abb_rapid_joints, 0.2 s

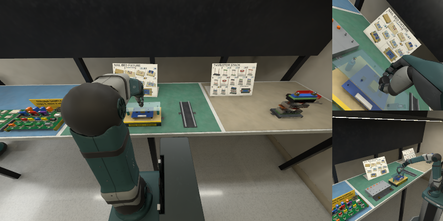R joints 88 5 115 21 -2, 96 -512 159, -1 -4 -100, 6 -100 3, 22, tips 15 27 124, 21 64 126, 4 65 125. Torso joints 609. Base. Head -92 43. Camera -62 90 648, -2 -73 -68, -100 3 0
MoveAbsJ [87.6,5.0,115.2,20.8,-1.5], vmax, fine, tool0;
g_MoveTo 22.5;
Set_thumb [15.1,26.6,124.3];
Set_index [21.3,63.6,126.3];
Set_middle [3.9,64.6,125.0];
Set_torso [608.8];
Set_base [0.0,0.0,0.0];
Set_head [-91.6,43.1];

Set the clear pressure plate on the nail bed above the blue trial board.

MoveAbsJ [87.5,5.1,115.7,20.2,-1.5], vmax, fine, tool0;
g_MoveTo 7.4;
Set_thumb [17.2,39.8,121.2];
Set_index [20.5,52.6,123.2];
Set_middle [4.1,61.9,124.0];
